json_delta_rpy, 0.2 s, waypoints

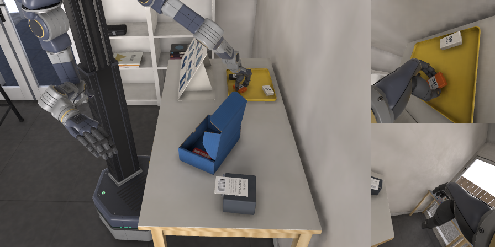R 501 -290 1110, 58 7 -81, 81 11 58, 88, tips 15 -5 125, 21 98 126, 4 98 125, -12 99 122, -28 99 105. L 279 577 822, -11 -7 -99, -1 -100 7, 35, tips 15 -21 124, 24 -71 125, 7 -71 125, -10 -40 60, -21 -40 54. Base. Camera 1172 -515 1768, -60 47 -65, 65 76 -5

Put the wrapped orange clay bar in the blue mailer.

{"right": {"position": {"x": 0.0, "y": -0.2, "z": -0.1}, "thumb": {"thumb_x": 0.1, "thumb_y": 0.0, "thumb_z": 0.0}, "index": {"index_x": -0.1, "index_y": -0.2, "index_z": -0.1}, "middle": {"middle_x": -0.3, "middle_y": -0.4, "middle_z": 0.0}, "ring": {"ring_x": 0.0, "ring_y": -0.2, "ring_z": 0.0}, "little": {"little_x": 0.5, "little_y": 0.0, "little_z": -0.3}}, "left": {"position": {"x": 0.6, "y": -0.2, "z": 8.2}, "grip": 0.22, "thumb": {"thumb_x": 1.1, "thumb_y": -17.4, "thumb_z": -3.8}, "index": {"index_x": -1.1, "index_y": 9.6, "index_z": -2.0}, "middle": {"middle_x": -0.4, "middle_y": 8.8, "middle_z": -2.6}, "ring": {"ring_x": 0.0, "ring_y": -1.0, "ring_z": -3.0}, "little": {"little_x": 0.0, "little_y": 0.0, "little_z": -2.0}}}
